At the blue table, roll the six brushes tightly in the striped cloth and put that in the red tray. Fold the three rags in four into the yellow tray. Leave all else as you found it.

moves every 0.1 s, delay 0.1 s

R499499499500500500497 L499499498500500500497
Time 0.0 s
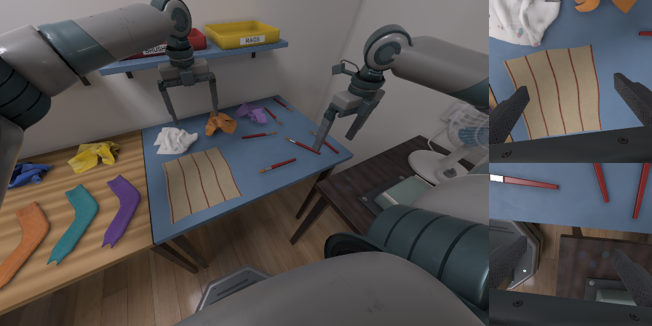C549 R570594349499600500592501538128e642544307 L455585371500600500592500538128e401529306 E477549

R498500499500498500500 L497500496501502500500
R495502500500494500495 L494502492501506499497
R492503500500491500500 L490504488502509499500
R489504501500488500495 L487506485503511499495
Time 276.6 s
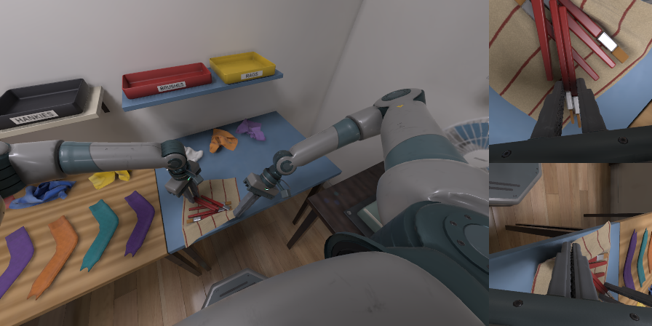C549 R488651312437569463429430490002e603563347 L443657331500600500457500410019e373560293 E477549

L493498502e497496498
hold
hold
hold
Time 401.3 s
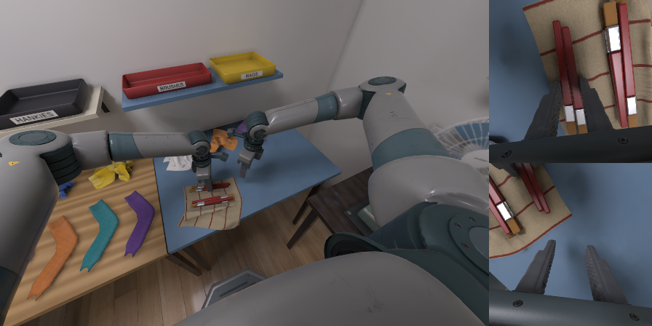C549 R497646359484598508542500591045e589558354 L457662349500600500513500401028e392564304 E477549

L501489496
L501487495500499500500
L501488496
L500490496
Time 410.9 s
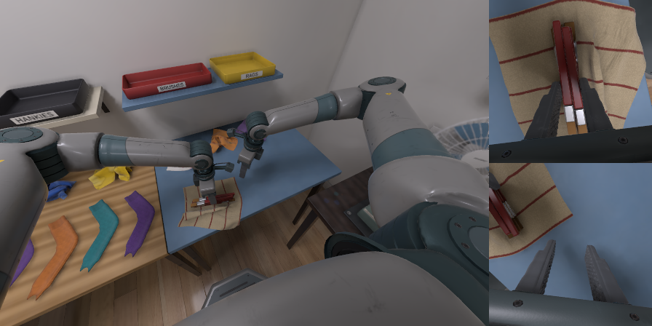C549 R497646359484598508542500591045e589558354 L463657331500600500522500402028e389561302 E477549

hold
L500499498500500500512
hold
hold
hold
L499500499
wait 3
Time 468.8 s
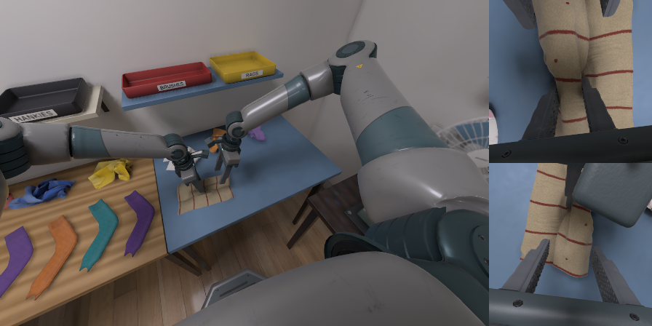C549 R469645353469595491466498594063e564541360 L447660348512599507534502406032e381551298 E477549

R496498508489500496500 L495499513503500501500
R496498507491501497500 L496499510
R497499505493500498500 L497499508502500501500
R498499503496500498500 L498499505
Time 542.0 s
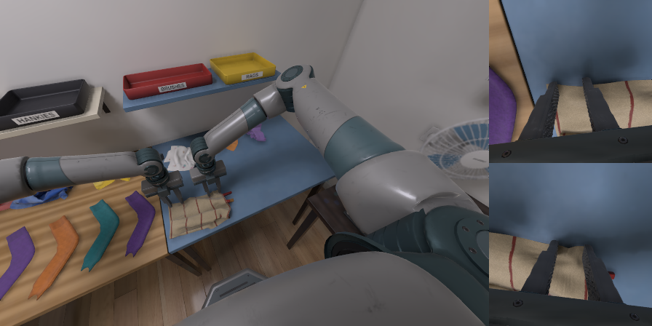C549 R462663343499600500592500538037e534554360 L423664329500600500592500538036e362563281 E477549

hold
R502502499501500500497 L501500499501500500497
hold
hold
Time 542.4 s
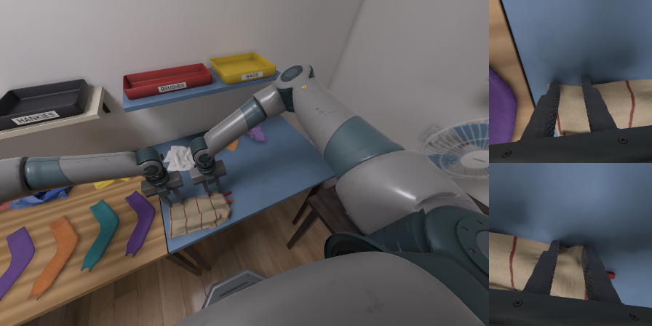C549 R462663343499600500592500538034e534554360 L423664329500600500592500539033e361563281 E477549

R502502500500500499500
R502502500500500499496 L501500500500500500497
hold
hold
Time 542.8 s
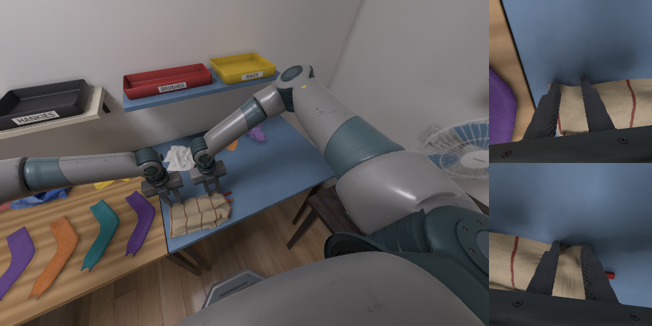C549 R462663343500600500592500538031e534554360 L423664329500600500592500539031e361563281 E477549

hold
R502502499500500500497 L500499499500500500497
hold
hold
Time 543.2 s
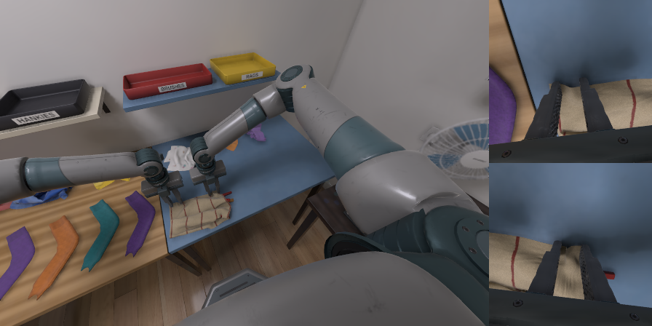C549 R462663343499600500592500538028e534554360 L423664329500600500592500539028e361563281 E477549

L501500500
R502502499501500499497 L501500500500500500497
R502502499500500499497
hold
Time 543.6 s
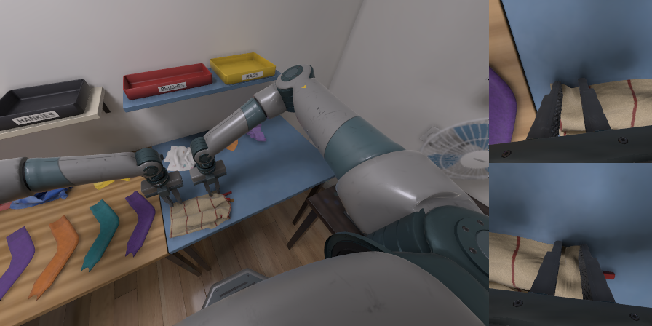C549 R462663343499600500592500538026e534554360 L423664329500600500592499539025e361563281 E477549

hold
hold
hold
R502502499501500500496 L501499499500500500497
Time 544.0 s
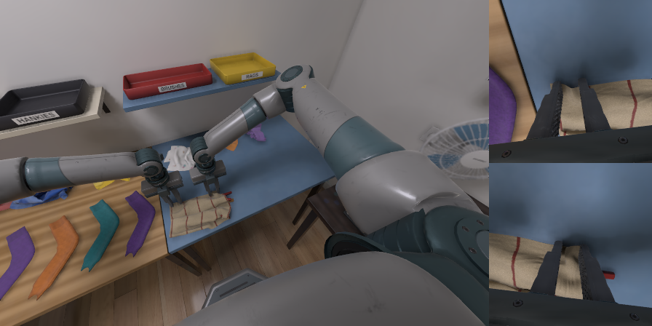C549 R462663343500600500592500538025e534554360 L423664329500600500592500539025e361563281 E477549

hold
hold
R502502499500500499500
L500500500
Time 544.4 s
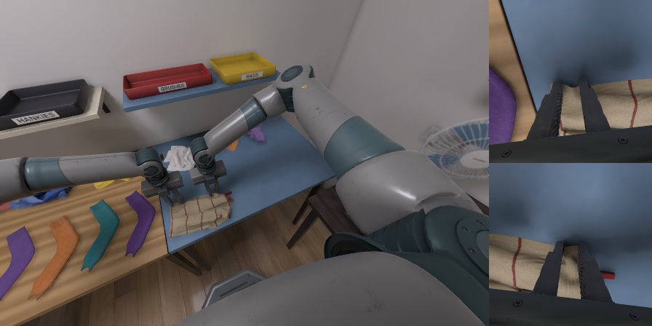C549 R462663343499600501592500538022e534554360 L423664329500600500592500539025e361563281 E477549

hold
hold
hold
R502502499500500500497 L500500499500500501497
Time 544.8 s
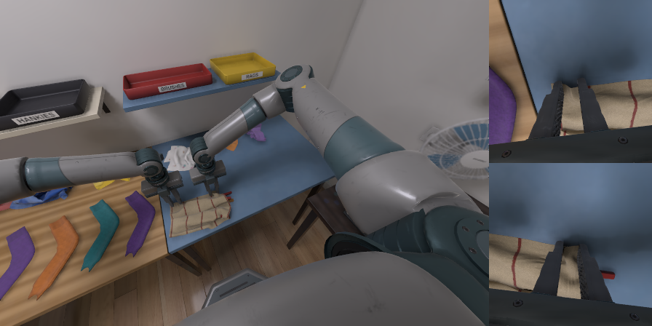C549 R462663343500600500592500538022e533554360 L423664329501600500592499539022e361563281 E477549

hold
hold
hold
R503502499500500499496 L500500499500500500496
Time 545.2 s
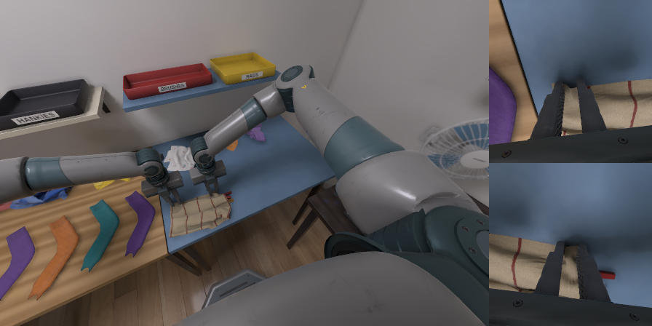C549 R462663343499600500592501538019e534554360 L423664329500600500592500539019e362563281 E477549

hold
R502502499500500499497 L500500499500500500497
hold
R502502499501500499493 L500500499500500500493
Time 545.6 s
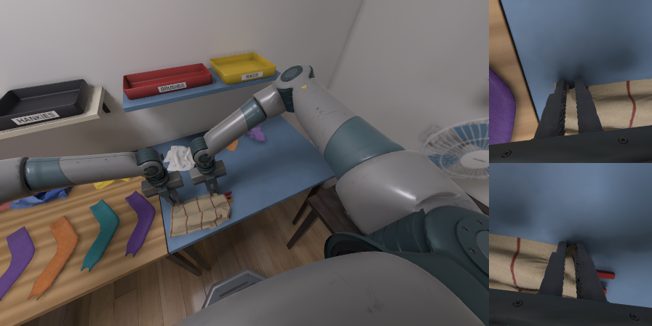C549 R462663343500600500592500538014e534554360 L423664329500600500592499539014e361563281 E477549

R502502500501500500493 L499500499500500501493
R503502500 L498500499
hold
R503502500500500499500
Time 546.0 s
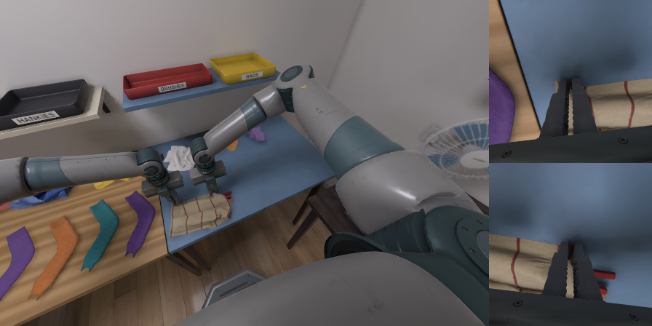C549 R462663343499600501592501538008e533554360 L424663329501600500592499539006e361563281 E477549

hold
hold
hold
hold
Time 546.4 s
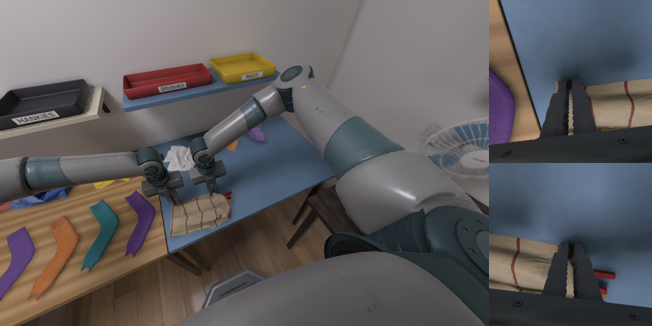C549 R462663343499600501592500538008e533554360 L424663329501600500592499539006e361563281 E477549

hold
hold
hold
hold
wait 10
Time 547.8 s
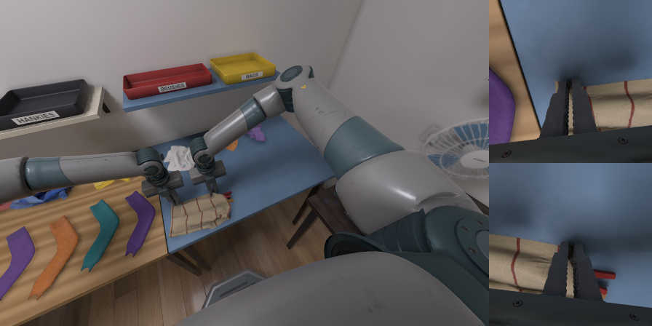C549 R462663343499600501592500538008e533554360 L424663329501600500592499539006e361563281 E477549

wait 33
R502500499 L500498499500500500500
R501498498500500500500 L501497499
R499496498 L502494499
R499492497499500501500 L503491499500501499500
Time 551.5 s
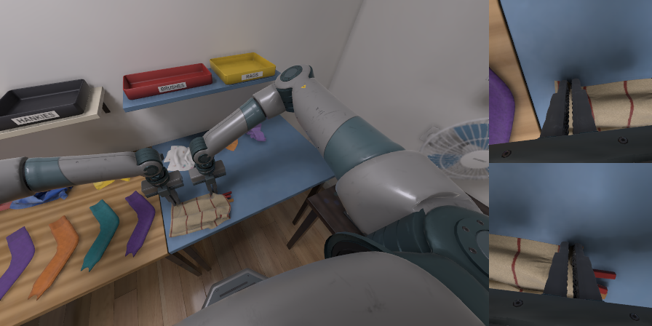C549 R462663343499600501592500538007e533554360 L424663329501600500592499539006e361563281 E477549

R500485497499500502495 L504484498501501499500
R502478496499500502500 L504477497501500498495
R503469495499500502500 L505468495501500498500
R504462494499500502500 L505463493501500497500e492478493
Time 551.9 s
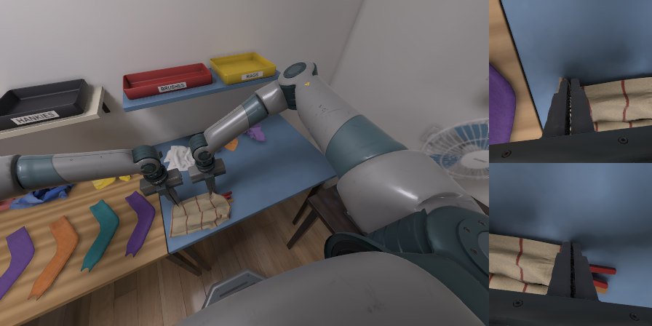C549 R461659342497600499592503538002e536551360 L425658329503600501592497538002e360561280 E477549

R505458494499500503500e515474500 L506459492501500497500
R506458493 L507457491
R507457492499500502500 L508456490500500498500
R508459490 L508458488500500499500
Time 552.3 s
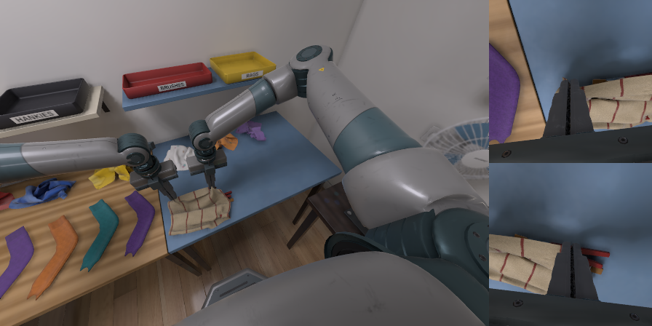C549 R463644340494600499592506538002e541542360 L427644327506600503592493538002e358551277 E477549

R509458489 L509458487
R509457488e513472496 L510457486500500499500
R510458487e511473495 L511458486
R510460488499500500500e513475495 L511461486
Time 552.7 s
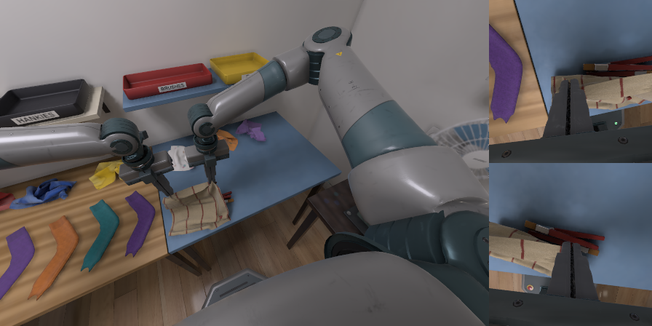C549 R465629336493600498592508538002e547532359 L430629322507600503592492538002e356543275 E477549

R509467490e512482496 L509467488
R507474492e508485496 L508474491
R505485495500500500500 L505484494500500500500
hold
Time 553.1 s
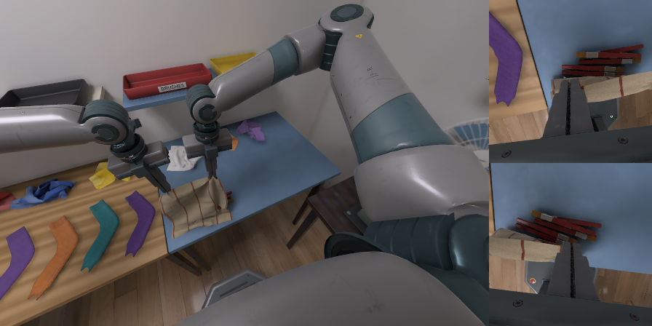C549 R468617333492600497592508538002e550524358 L433616318508600503592492538002e356535273 E477549

hold
R500499499
hold
hold
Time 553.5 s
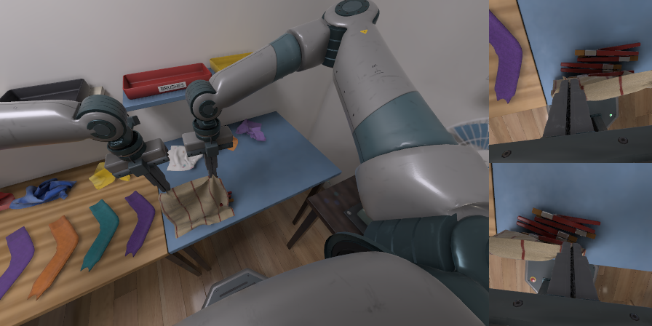C549 R469615332492600497592508538002e551523357 L434615318508600503592491538002e356534273 E477549

hold
hold
hold
hold
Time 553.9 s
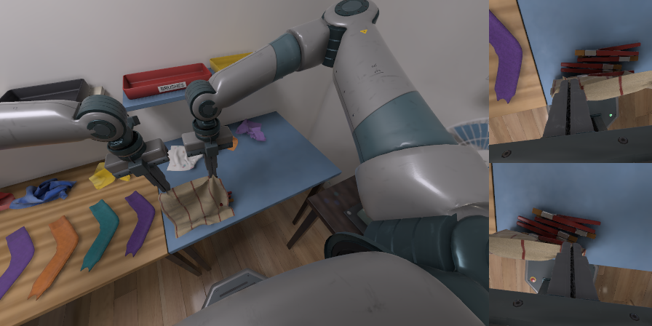C549 R469615332492600497592508538002e551523357 L434615318508600503592491538002e356534273 E477549

hold
hold
hold
hold
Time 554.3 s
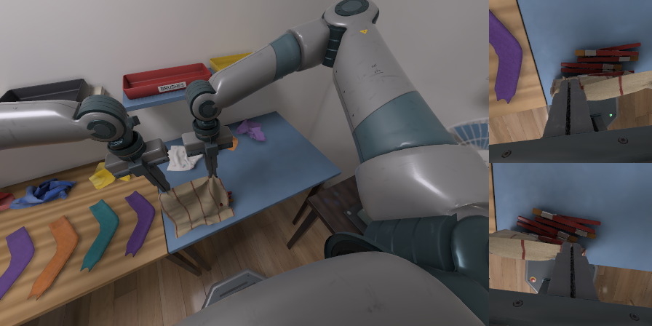C549 R469615332492600497592508538002e551523357 L434615318508600503592491538002e356534273 E477549

R497491502 L497491502
R493481506 L493481506
R490472509 L489472509
R488468510 L487468510
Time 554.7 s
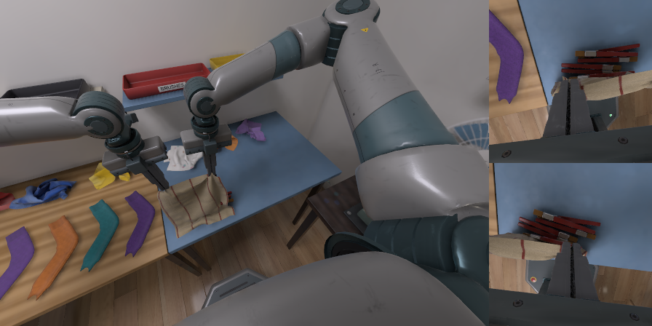C549 R468612333492600497592508538002e551521357 L433612319508600504592491538002e356533272 E477549

R488467512 L488467513
R489468514 L489468514
R491471516 L491471516
R492474517 L492473517
